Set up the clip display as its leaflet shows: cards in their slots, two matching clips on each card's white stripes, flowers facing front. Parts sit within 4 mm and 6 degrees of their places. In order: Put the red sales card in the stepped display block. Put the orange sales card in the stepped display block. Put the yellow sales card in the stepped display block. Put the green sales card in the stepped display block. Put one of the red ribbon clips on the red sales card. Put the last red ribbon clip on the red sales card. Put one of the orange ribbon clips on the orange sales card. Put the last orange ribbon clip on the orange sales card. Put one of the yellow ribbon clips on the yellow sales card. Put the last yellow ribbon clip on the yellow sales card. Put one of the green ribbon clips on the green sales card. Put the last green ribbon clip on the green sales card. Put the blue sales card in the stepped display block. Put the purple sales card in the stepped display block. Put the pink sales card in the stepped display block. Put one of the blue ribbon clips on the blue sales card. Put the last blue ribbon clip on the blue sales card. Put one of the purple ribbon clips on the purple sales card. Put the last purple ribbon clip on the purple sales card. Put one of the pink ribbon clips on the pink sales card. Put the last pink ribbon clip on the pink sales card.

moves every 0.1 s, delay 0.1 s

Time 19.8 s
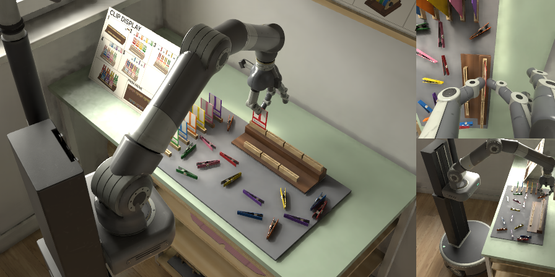C543 R543796606499600501572500570001t500487676i530595676m500511678r470595677e497685530

R494486500i500517491r500522487
R487481501i500517490r500522486
R474483502i500515490r500514490
R462490503i500513490r500509492
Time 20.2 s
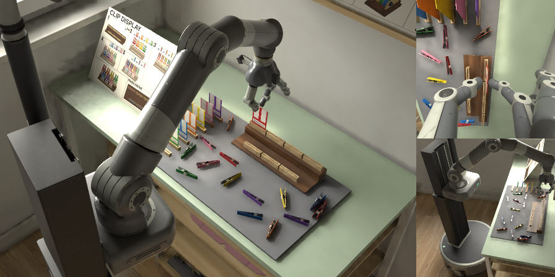C543 R540791607499600501572500570012t500482676i530610668m500516678r470614666e494681529

R453499504i500510492r500506495
R448506505499500500500
R446510505r500502498
R446510505
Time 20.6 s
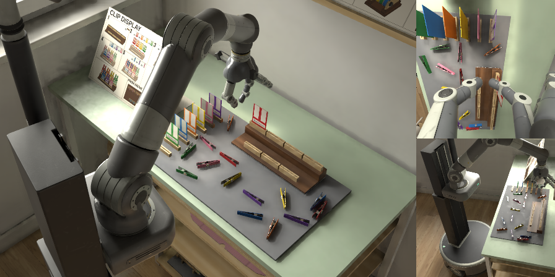C543 R521790608500600500572500569013t500481676i530623658m500517678r470624657e485675528

R446510504500500500500r500501499
R447510504r500503497
R450510504r500503497
R457509504r500504496
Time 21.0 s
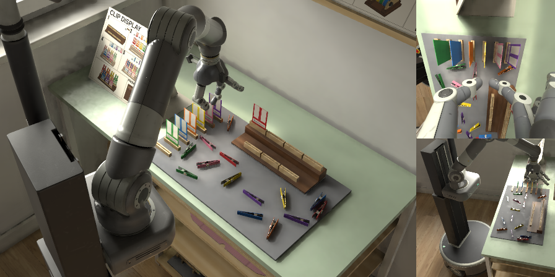C543 R497795611500600500572500569013t500481676i530624657m500517678r470622660e476672530

R470507502
R482505501r500503497
R492503501r500503497
R497501500
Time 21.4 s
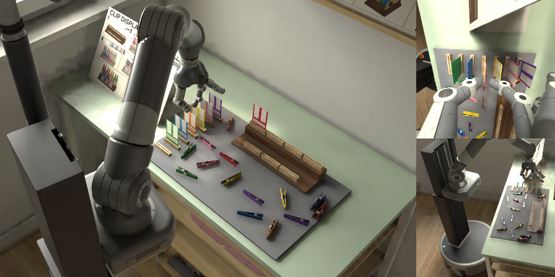C543 R483798612500600500572500569013t500481676i530624657m500517678r470621660e470671532

R499500500r500503497
hold
hold
R501504501r500503497
R503508501
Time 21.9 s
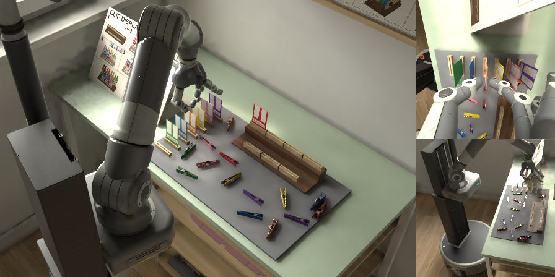C543 R482798612500600500572500569013t500481676i530624657m500517678r470619662e470671532

R503513502r500503497
R502516502r500503497
R501514501r500503497
R501509500
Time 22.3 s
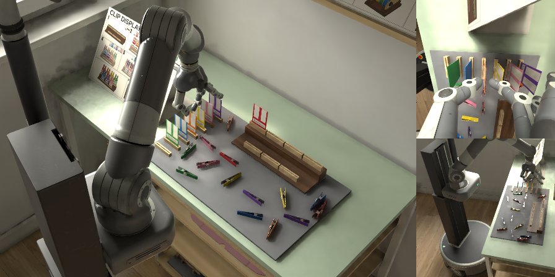C543 R483804613499600500572501569013t500481676i530624657m500517678r470617664e471674535

R500504500r500505496
Rr500506495
hold
R500501499r500505496
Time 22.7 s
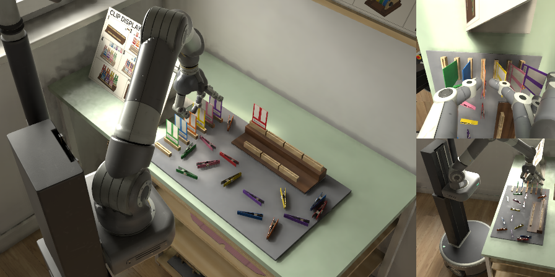C543 R483806613500600500572500569012t500481676i530624657m500517678r470618663e472675536

Rt500504500m500497500r500507494
Rt500505500m500496500r500506495
Rm500496500
R499501498t500505500m500496500
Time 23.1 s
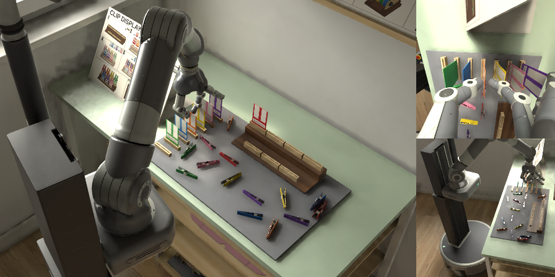C543 R483806613500600500572500569008t500484676i530624657m500515678r470624658e472675536

R498501497t500505500m500496500
R498502497t500505500m500496500
R498502497t500504500m500496500
Rt500501499m500498499
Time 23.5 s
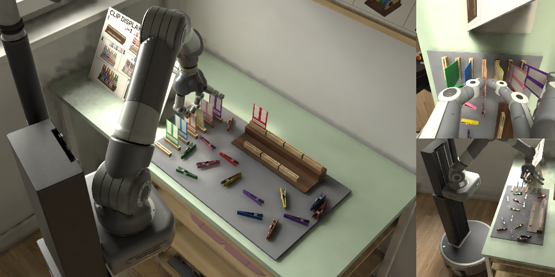C543 R482806612500600501572500569000t500488676i530624657m500511678r470625657e471675536

R499501499t500504498i500496503m500493497r500497502
R500499499t500506497i500493506m500489495r500493506
R500495499t500507497i500492506r500493506
R502487498t500507497i500492506m500489495r500492506
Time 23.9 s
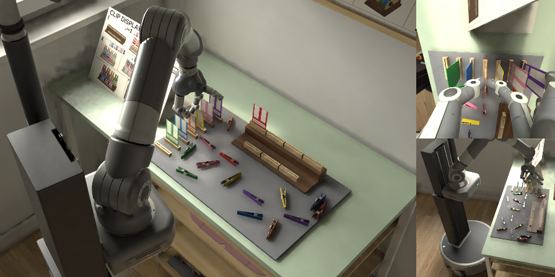C543 R482806612500600500572500569000t500489676i530621660m500509678r470621660e471674535

R506481496i500492506r500492506
R516481490501500501500i500492505r500492506
R527482484i500492505r500492505
R538484477502500502500i500492505r500492505
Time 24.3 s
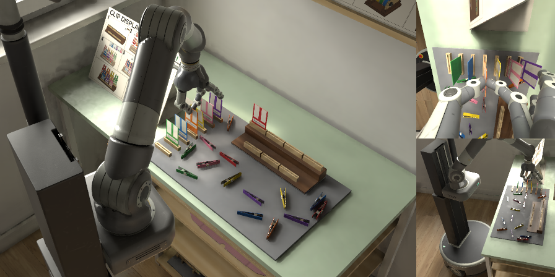C543 R485799610499600501572500569000t500489676i530611668m500509677r470612667e472671531

R544486474502500503500i500492505r500493504
R549488475502500503500i500492505r500492504
R550489477502500503500i500493504
R551490480502500502500r500494503
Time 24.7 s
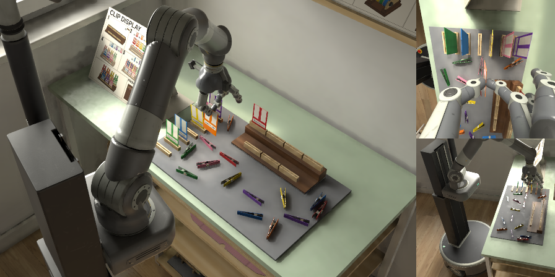C543 R503792599496600504572500570000t500489675i530601674m500509677r470603673e479666520

R551491483502500502500r500495502
R552492485502501502500
R554493487502501502500
R554494489502500502500
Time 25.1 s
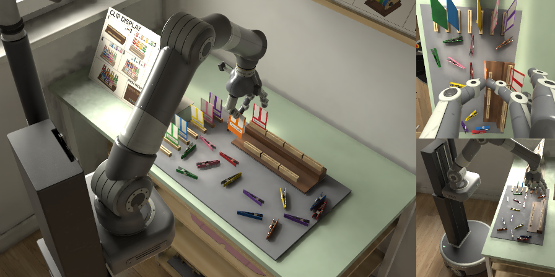C543 R526788591493599508572500569000t500489675i530597676m500509677r470595676e488667514

R553494491501500502500
R546497493501500501500
R536500494502500501500
R523501496
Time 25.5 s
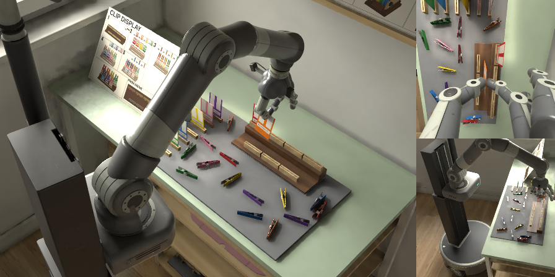C543 R548786587489599510572501570000t500489675i530597676m500509677r470595676e498673512

R511502498
R503502500
R501501500
hold
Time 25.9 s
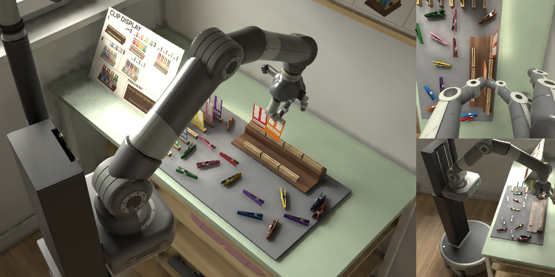C543 R555787586489599511572500570000t500489675i530597676m500509677r470595676e502676512

hold
hold
R505502506
R510504511
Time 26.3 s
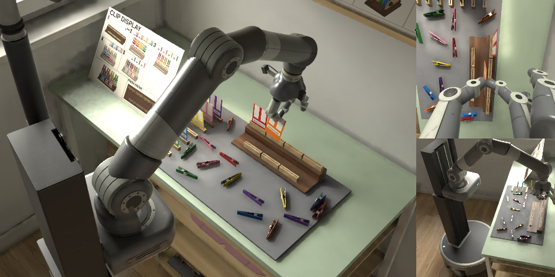C543 R555787586489599511572500569000t500489675i530597676m500509677r470595676e502676512

R510506511
R507505506
R503506502
R502508500
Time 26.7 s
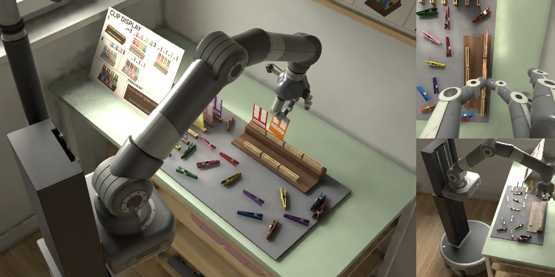C543 R559789590489599511572500570000t500489675i530597676m500509677r470595676e505681516

R502507498
R503505497500500499500
R499505500498500497500
R495505505495500495500
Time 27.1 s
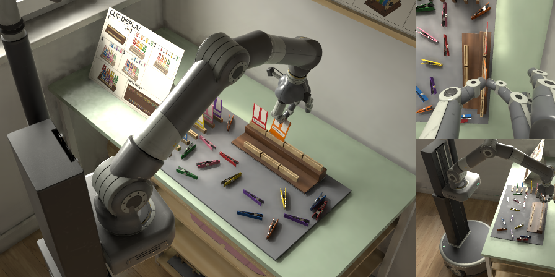C543 R560792589490599511572500569000t500489675i530597676m500509677r470595676e506682516

R493506507494500494500
R493507505494500494500
R495507503495500495500
R496506503497500497500
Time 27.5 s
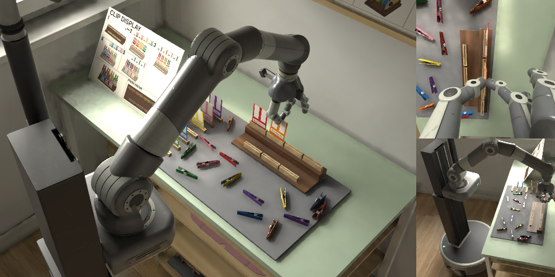C543 R557795591498600502572500569000t500489675i530597676m500509677r470595676e502682521

R498504502
hold
hold
hold
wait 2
